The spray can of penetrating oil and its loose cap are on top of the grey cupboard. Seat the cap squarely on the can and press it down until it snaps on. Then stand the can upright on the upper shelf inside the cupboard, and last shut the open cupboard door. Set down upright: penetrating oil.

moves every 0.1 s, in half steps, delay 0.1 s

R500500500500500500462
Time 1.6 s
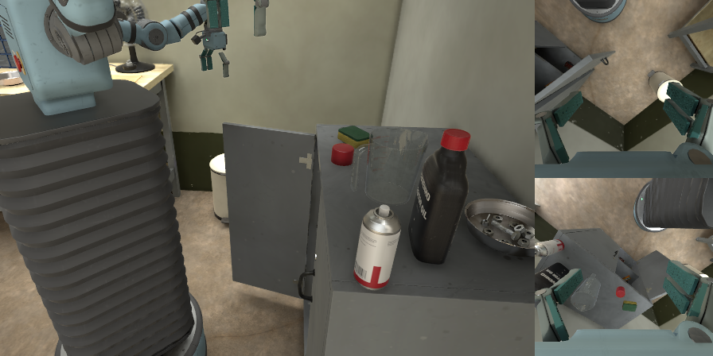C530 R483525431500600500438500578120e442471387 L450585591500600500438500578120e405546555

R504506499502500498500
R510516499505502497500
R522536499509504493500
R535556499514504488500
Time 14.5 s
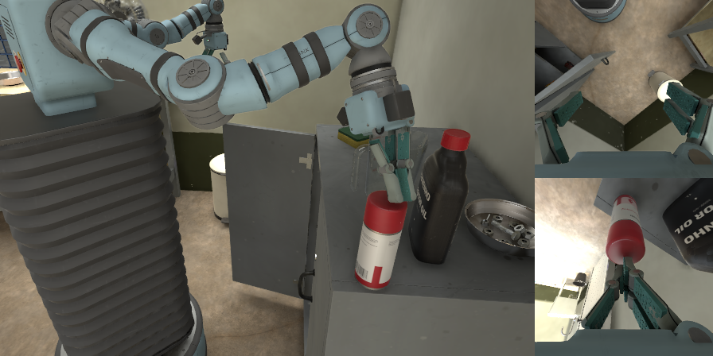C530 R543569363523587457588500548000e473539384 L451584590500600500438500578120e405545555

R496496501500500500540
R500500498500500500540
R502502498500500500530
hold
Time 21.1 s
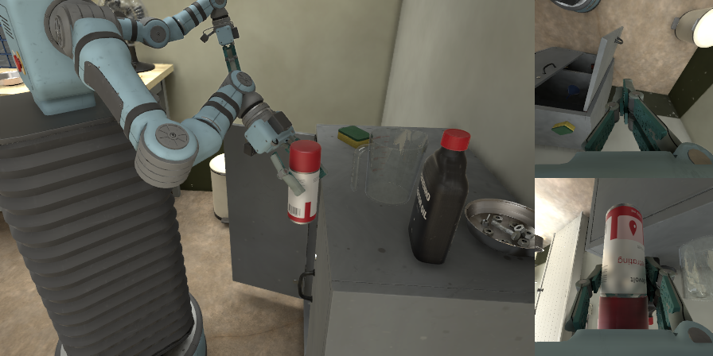C530 R515591409562564455559501581060e456564381 L468578582524597496495505600000e408543552

R502538593502462498500 L529488480500534484500
R512548599502466498500 L529486480502534484500
R515554601500470498500 L530486478503534482500
R515558601500474500500 L529486480503532482500
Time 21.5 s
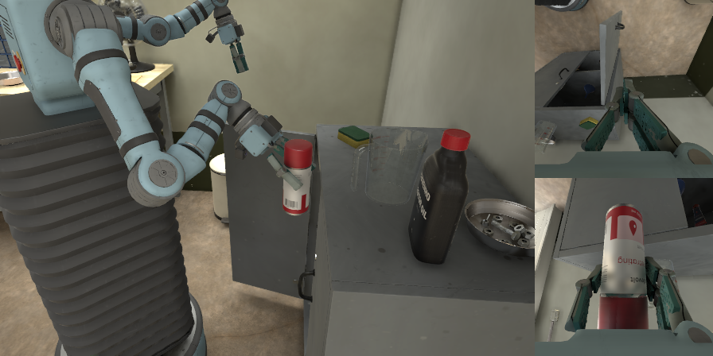C530 R515599427571564472536500593060e445584395 L475576578532594490520503598000e409541551

R514558599502480500500 L527488480502532484500
R512556599502484500500 L528488478502534484500
R508552596502486500500 L528486474503534482500
R505544588502490500500 L526486475503532482500
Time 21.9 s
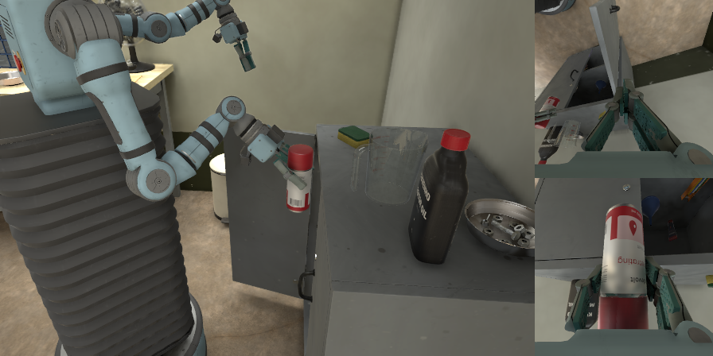C530 R518611447574564481523501597060e435596419 L481573573540590483543498590000e410539551

R503530565 L524488477502530484500
R500516540502496500500 L519488481502526486500
L513490484502520488500
R499500506502498498500 L507492491503512492500
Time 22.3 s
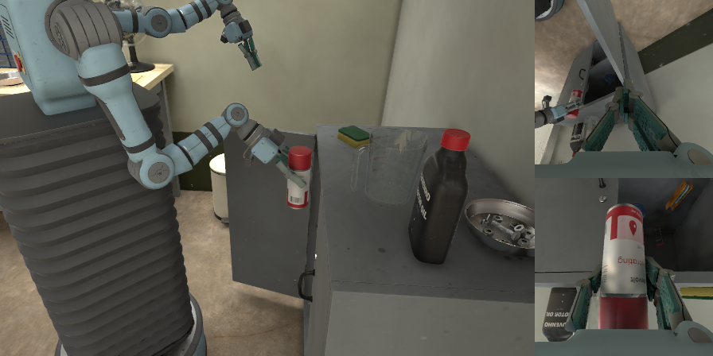C530 R519619461575564485519501598060e431597433 L487571569545586476561490579000e411535550

hold
R498498500 L500498498
hold
hold
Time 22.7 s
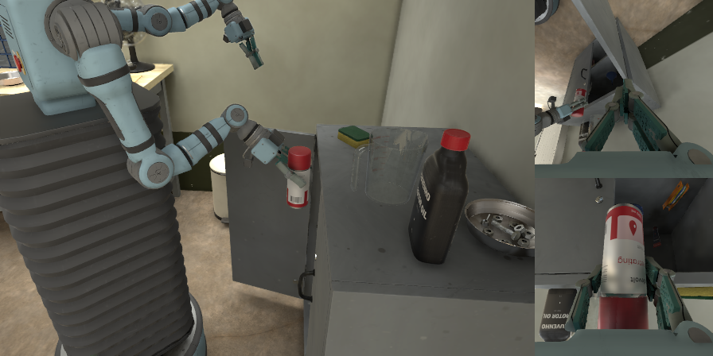C530 R519619462576564486518500598060e430597433 L488570567546585474565487575000e412535550

hold
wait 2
L496500499
hold
L498498502
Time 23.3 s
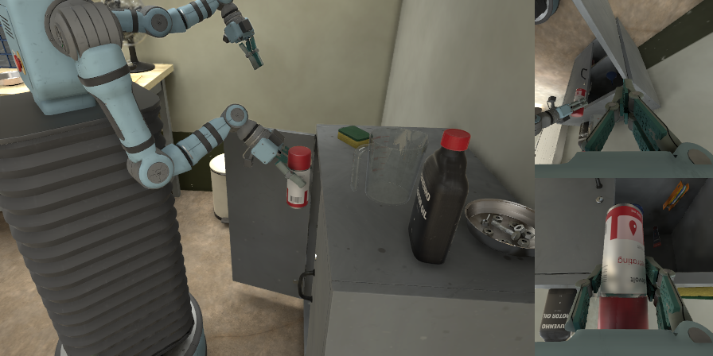C530 R519619462575564486518500598060e430597433 L487570567546585475565487575000e411535550

hold
hold
R498500500 L498502500
R498506500e502510500 L498508500e500512500
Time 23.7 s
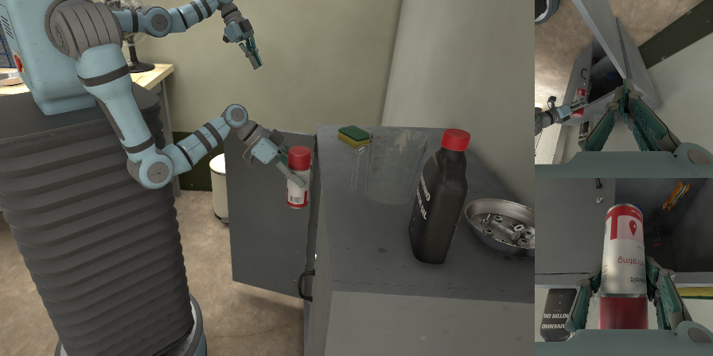C530 R519619462576564486518500598060e430597433 L487570567546585474565487575000e411535550

R498516500e502520500 L498518500e500522500
R500526500e502530500 L500528500e500530500
R500534500e502538500 L500536500e500538500
R498542500e500544500 L500544500e500546500
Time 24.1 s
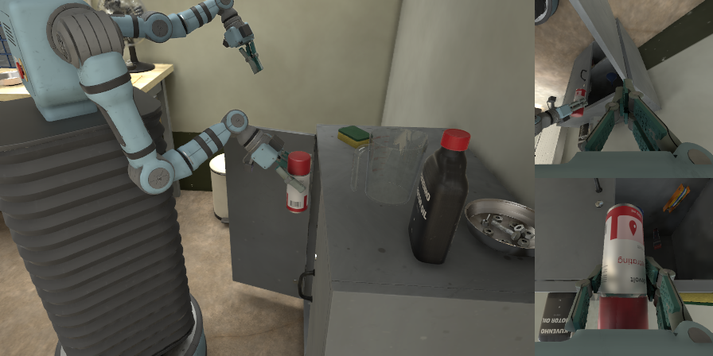C530 R519625462575564486518500598060e430603433 L487576567547585475565487575000e411541550

R498550500e498546500 L498552500e498552500
R498550502e498544500 L498552500e498550500
R498546502e500542500 L498546500e498546500
R498538500e500540498 L500540500e500542502
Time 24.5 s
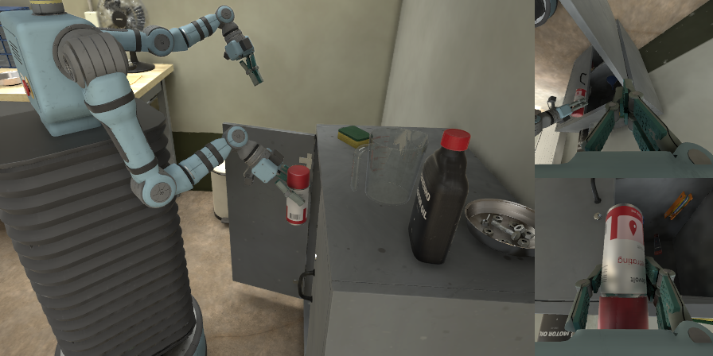C530 R519634462576564486518500598060e430610433 L487586567546585474565487575000e411549550

R498540500e502542498 L498542500e500542502
R498538500e502542500 L498540500e500542502
R500538500e502542500 L500540500e500542502
R500536500e502542500 L500538500e500540502
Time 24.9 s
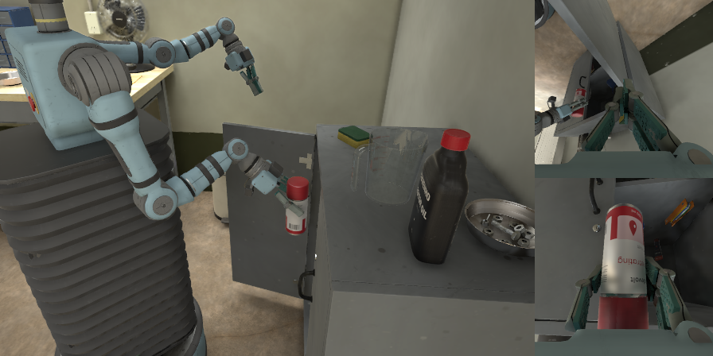C530 R519644462575564486518500598060e430621433 L487596567547585475565487575000e411560550

R498540500e500544500 L498542500e500544500
R498542500e500544500 L498542500e500546502
R498544500e500544500 L498546500e500546502
R498540500e500542500 L500540500e500542502
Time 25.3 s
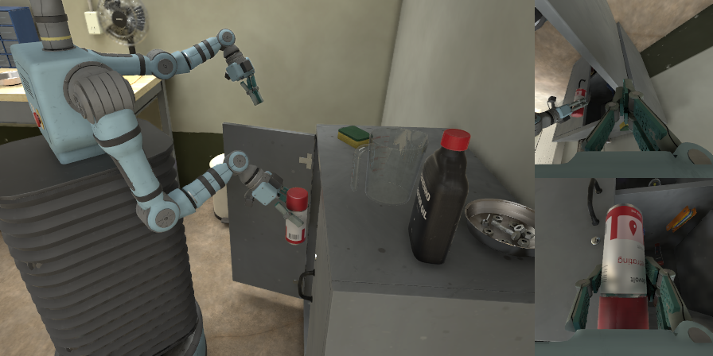C530 R519652462576564486518500598060e430628433 L487604567546585475565487575000e411567550

R498540500e500542500 L500542500e500542502
R500540500e502542500 L500542500e500544502
R500542502e502542500 L498542500e500546502
R498542502e500544500 L498542500e500546502
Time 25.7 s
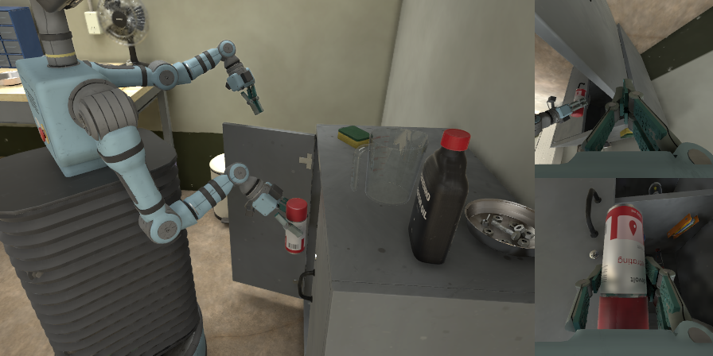C530 R519661462576564486518500598060e430637433 L488613567547585475565487575000e411576550

R498540500e500544500 L498542500e500544502
R498538500e502544498 L500542500e500542502
R500542500e502544500 L500544500e500544502
R500540500e500544500 L500542500e500544502
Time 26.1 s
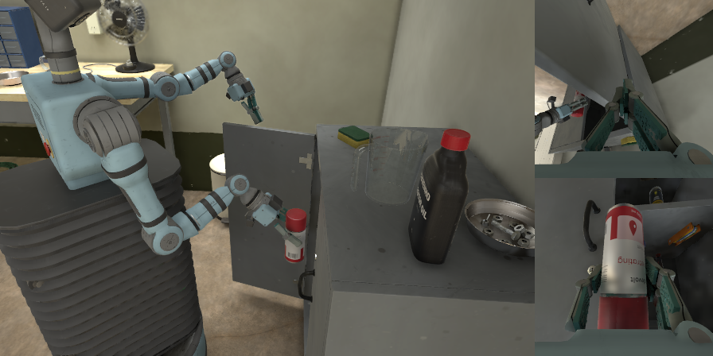C530 R519670462575564486518500598060e430646433 L487622567546585474565487575000e411585550

R498542500e500544500 L498544500e500546502
R498538500e500544500 L498540500e500544502
R498534500e502544500 L498534500e500540502
R500522500e504536501 L500524500e500530502
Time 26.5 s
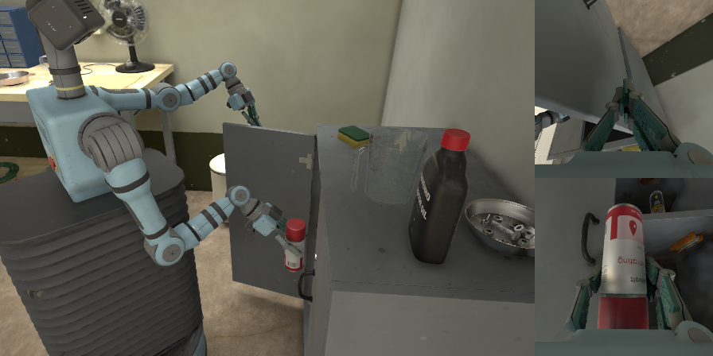C530 R519680462575564486518500598060e430658433 L487631567547585474565487575000e411596550

R500512500e502520500 L500514500
hold
hold
L498500500
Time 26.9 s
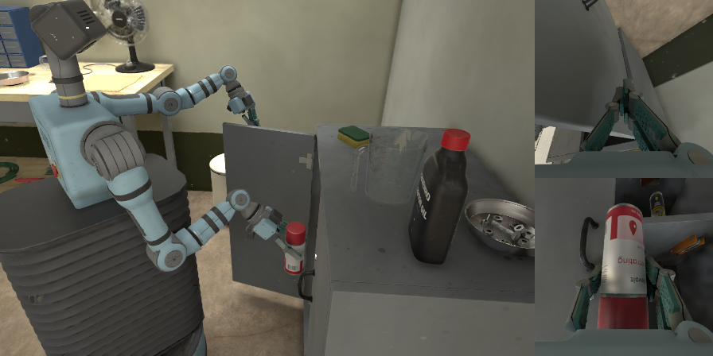C530 R519682462576564486518500598060e430660433 L488633567546585474565487575000e411598550

hold
hold
R505502507
R514506516
R530512531500498500500
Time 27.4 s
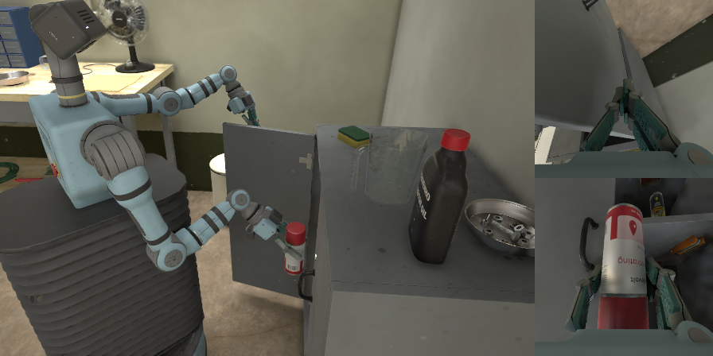C530 R520682463575564486518500598060e431660435 L487633567546585475565487575000e411598550

R545520539
R567526538502496500500
R584530531502494500500
R595530512502494500500
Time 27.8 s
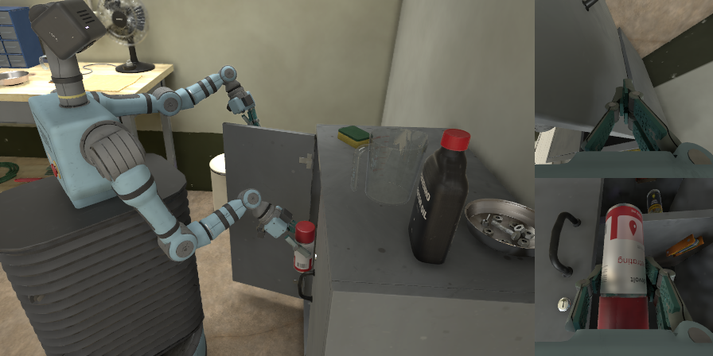C530 R532687470576564486517501598060e443655442 L487633567547585475565487575000e411598550

R596528496
R583524486502496500500
R567520486502494500500
R542520488
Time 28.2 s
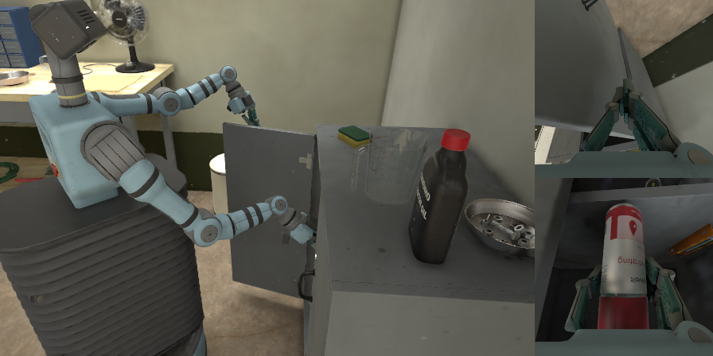C530 R549693470576564488515500599060e455648444 L488633567547585475565487575000e411598550

R515518494
R500516498
R498510502
R500506502
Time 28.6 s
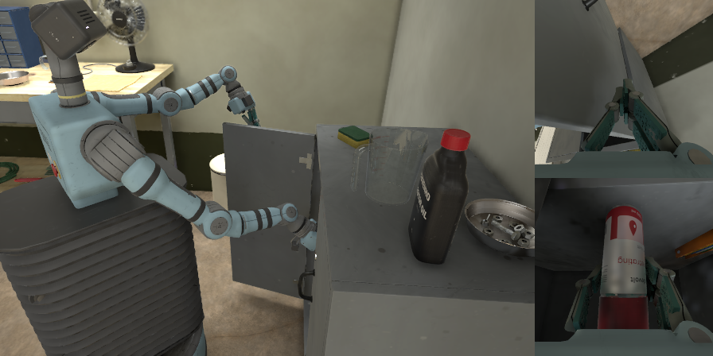C530 R554698468576564490513500599060e460644446 L488633567546585475565487575000e411598550

hold
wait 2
R500500500500500500500
hold
hold
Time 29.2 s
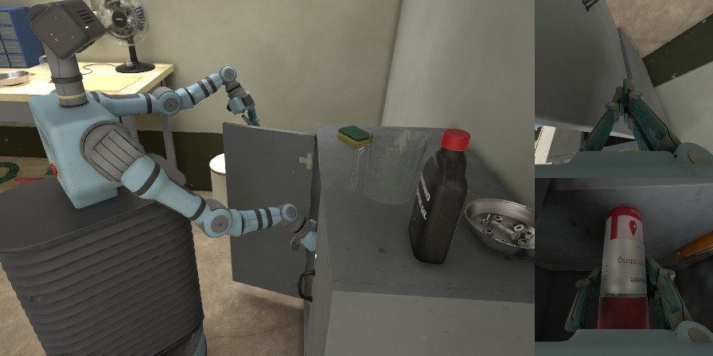C530 R554698469576564489513501599060e461644446 L487633567546585474565487575000e411598550

hold
R500498500
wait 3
R500500500500500500530
hold
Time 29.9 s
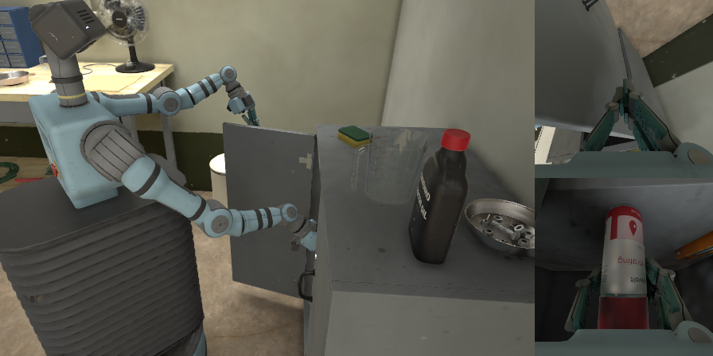C530 R555698469576564489513501599061e461644446 L487633567546585474565487575000e411598550

hold
hold
R496500501
R485502504
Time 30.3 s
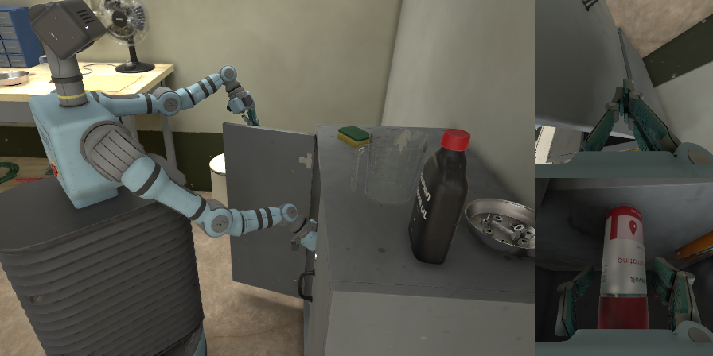C530 R555698469576564489513501599091e461643446 L487633567546585474565487575000e411598550

R468504509
R443500518498500498500
R420494521497496495500
R402484522499488492500
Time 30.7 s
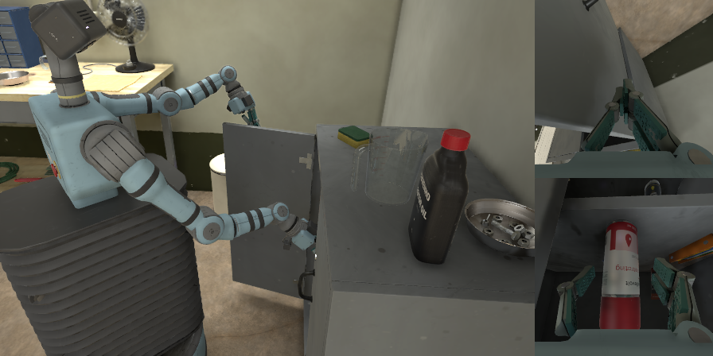C530 R546698471576564490513501599091e455648445 L487633567546585474565487575000e411598550

R400476518502480488500 L498498500500500498500
R408470509502474486500
R419468498502468484500 L500500500
R426464491502466484500
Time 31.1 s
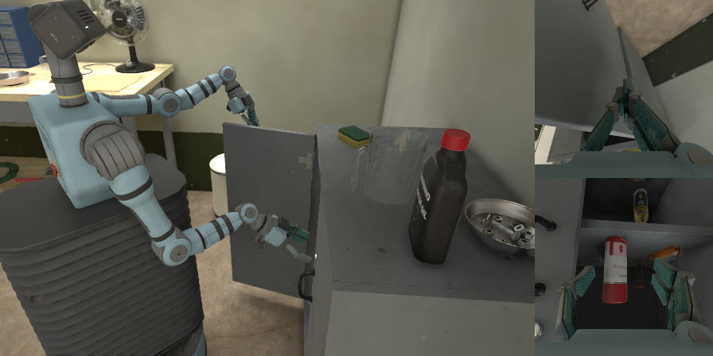C530 R525693474582558503497500600091e433659437 L487633567547584474565487575000e411599550

R423460485503464482500
R416456480504464484500
R408452476504462486500 L500500500500500500500
R404452478504462486500 L500500498
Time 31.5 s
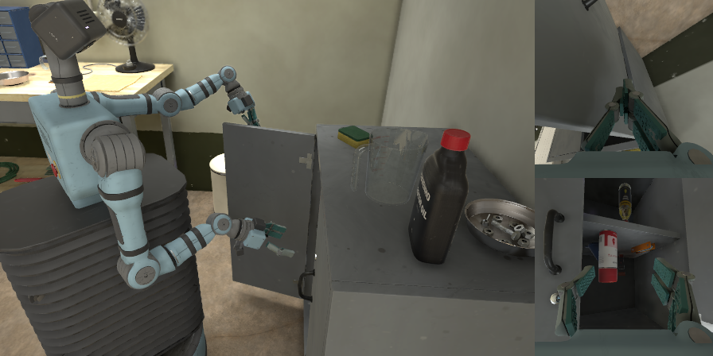C530 R508684470584549526471499596091e416661419 L487633567547584474565487575000e411599550

R402452482504462486460 L499500496498502500500
R407452486504462486460 L497500492496502501500
R412454491504464486460 L498502488496502501500
R420456494502466486460 L500502486496504501500
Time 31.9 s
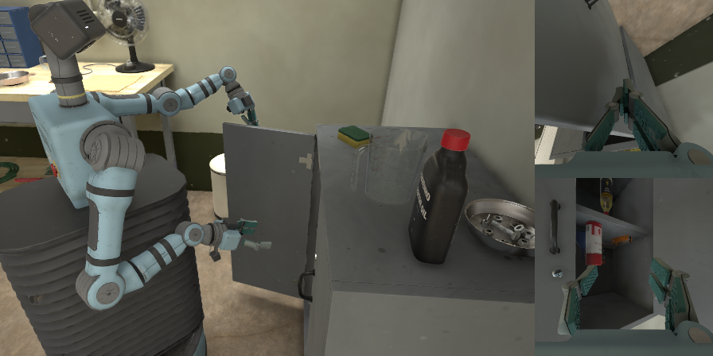C530 R488674466577541548447500585075e403654397 L487633566546584472566489575000e411598550

R430460496502468488460 L500500488496504501500
R448472496501476492460 L499500492
R466484497501486496474 L499500496498502500500
R484492500500492498500 L498500498
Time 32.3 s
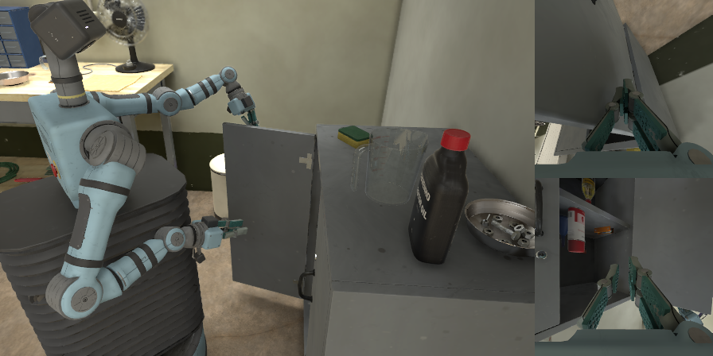C530 R475667465569535563432504573007e398643382 L487633564545584469567491573000e412598550

R494496501
hold
hold
L499500496498502500500
L497500490496504501500
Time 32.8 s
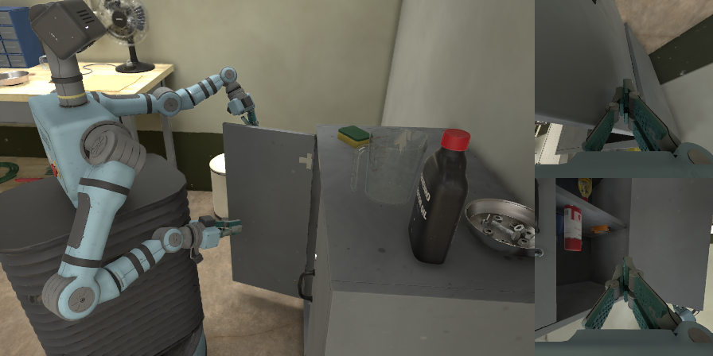C530 R474666465568535564430504572000e398641380 L487633563545584468568491573000e411598550

L497502479493506503500
L494500469490508503500
L494500457486512502500
L494500447482516501500
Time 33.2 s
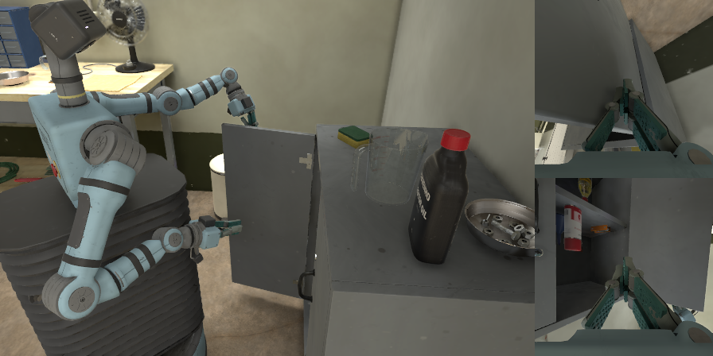C530 R474666465568535564430504572000e398641380 L486634560542583463571496571000e412598550

L497500435478518499500
L503502426476516497500
L507502424477514495500
L511502425477512493500
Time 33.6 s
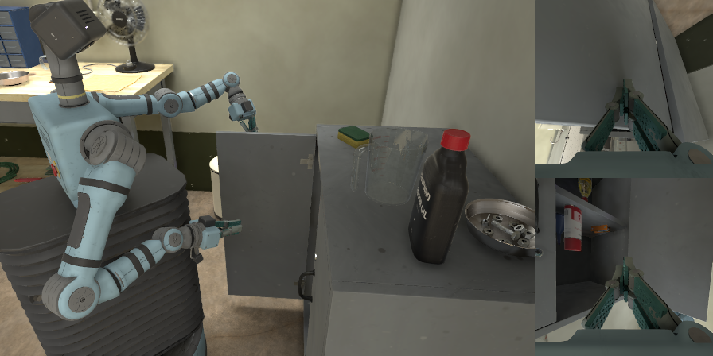C530 R474666465568535564430504572000e398641380 L486634547538576447578504562000e413599547

L518500430477508489500
L522500434476504486500
L525500443478500487500
L528500448478498487500
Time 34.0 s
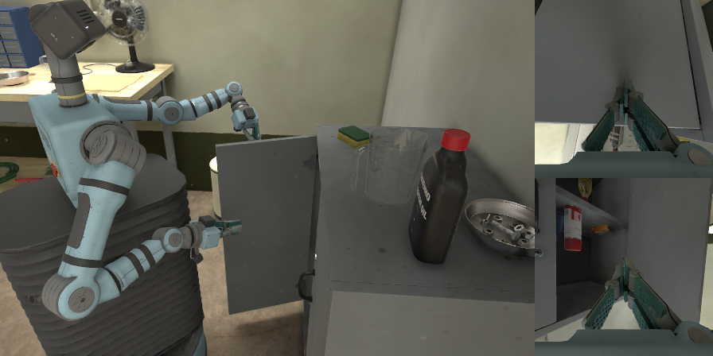C530 R474666465568535564430504572000e398641380 L490634530540561432583508556000e414606542

L531500454480494487500
L532500458480492487500
L532500464481490489500
L531500468481488489500
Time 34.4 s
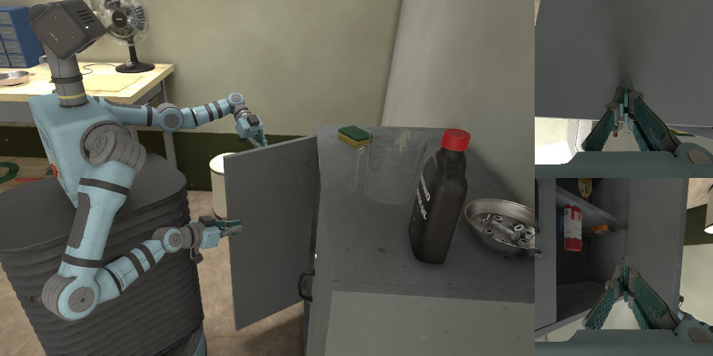C530 R474666465568535564430504572000e398641380 L496634522546549426582509557000e415609539

L530500474483486489500
L530500476485486492500
L529500480487486494500
L527498482487486494500
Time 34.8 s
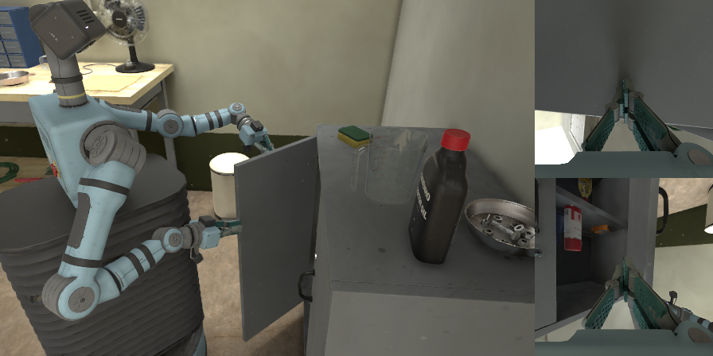C530 R474666465568535564430504572000e398641380 L503634515556535425577511563000e415613535

L524500485487486494500
L522500489489488494500
L519500493490490497500
L517500492492490497500
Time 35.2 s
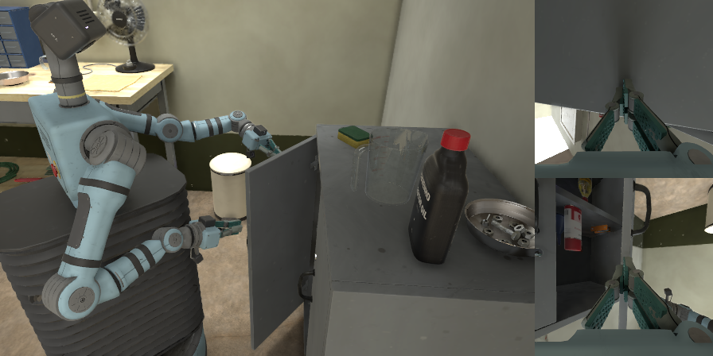C530 R474666465568535564430504572000e398641380 L507634512563527427572514568000e415615532

R507498509 L515500494494490497500
R517494523 L511500496496494497500
R532488543 L502500500500500500500
R546484559 L491500505504504503500
